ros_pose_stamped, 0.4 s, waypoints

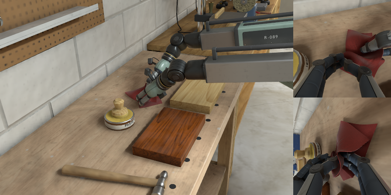R 600 -480 29, 67 20 -71, -54 -52 -66, 0, tips 0 -8 146, 12 3 147, -12 4 147. L 646 -422 26, 34 -62 -71, -91 -42 -7, 0, tips 0 1 144, 12 -4 146, -12 -4 146. Camera 969 613 615, -28 -84 -47, -94 34 -5
right_pose: {position: {x: 0.5997, y: -0.4797, z: 0.0292}, orientation: {x: -0.827, y: 0.416, z: -0.275, w: 0.260}}
right_gripper: {position: 0.0000}
right_thumb: {thumb_x: 0.0000, thumb_y: -0.0079, thumb_z: 0.1457}
right_index: {index_x: 0.0115, index_y: 0.0029, index_z: 0.1474}
right_middle: {middle_x: -0.0115, middle_y: 0.0042, middle_z: 0.1468}
left_pose: {position: {x: 0.6457, y: -0.4217, z: 0.0258}, orientation: {x: 0.771, y: -0.508, z: 0.339, w: 0.180}}
left_gripper: {position: 0.0000}
left_thumb: {thumb_x: 0.0000, thumb_y: 0.0010, thumb_z: 0.1442}
left_index: {index_x: 0.0115, index_y: -0.0038, index_z: 0.1457}
left_middle: {middle_x: -0.0115, middle_y: -0.0039, middle_z: 0.1457}

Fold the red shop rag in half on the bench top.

right_pose: {position: {x: 0.5998, y: -0.4792, z: 0.0295}, orientation: {x: -0.828, y: 0.415, z: -0.274, w: 0.260}}
right_thumb: {thumb_x: 0.0000, thumb_y: 0.0047, thumb_z: 0.1397}
right_index: {index_x: 0.0115, index_y: -0.0083, index_z: 0.1418}
right_middle: {middle_x: -0.0115, middle_y: -0.0050, middle_z: 0.1427}
left_pose: {position: {x: 0.6453, y: -0.4225, z: 0.0223}, orientation: {x: 0.772, y: -0.507, z: 0.339, w: 0.181}}
left_thumb: {thumb_x: 0.0000, thumb_y: -0.0109, thumb_z: 0.1377}
left_index: {index_x: 0.0115, index_y: 0.0060, index_z: 0.1412}
left_middle: {middle_x: -0.0115, middle_y: 0.0060, middle_z: 0.1410}
